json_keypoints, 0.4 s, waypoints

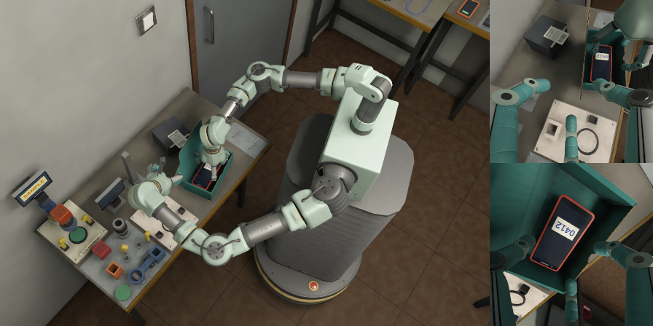R 476 91 96, 1 0 -100, -100 6 -1, 83, tips 0 -63 147, 37 22 146, -37 21 146. L 591 239 195, 8 -67 -74, -86 -43 29, 67, tips 0 42 147, 36 -21 147, -36 -21 147. Base. Camera 134 849 1647, 13 -46 -88, -93 -36 5
{"right": {"points": [475.4, 91.0, 215.7, 527.4, 87.6, 96.0, 424.9, 93.8, 95.4], "thumb": [0.0, -62.5, 146.5], "index": [37.1, 21.8, 146.1], "middle": [-37.0, 21.1, 146.0]}, "left": {"points": [581.7, 318.9, 284.1, 553.5, 220.3, 208.0, 628.3, 257.6, 182.3], "thumb": [0.0, 42.2, 146.5], "index": [35.8, -20.9, 146.6], "middle": [-35.8, -20.9, 146.6]}, "base": [0.0, 0.0, 0.000]}

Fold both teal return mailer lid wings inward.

{"right": {"points": [474.5, 85.6, 220.4, 524.3, 84.6, 101.0, 427.8, 89.6, 99.8], "thumb": [0.0, -49.4, 146.5], "index": [37.4, 22.2, 146.1], "middle": [-36.0, 21.1, 146.0]}, "left": {"points": [581.5, 318.3, 284.4, 553.2, 219.7, 208.3, 628.3, 257.1, 182.4], "thumb": [0.0, 42.2, 146.7], "index": [36.2, -21.3, 146.8], "middle": [-36.2, -21.3, 146.8]}, "base": [0.0, 0.1, 0.000]}
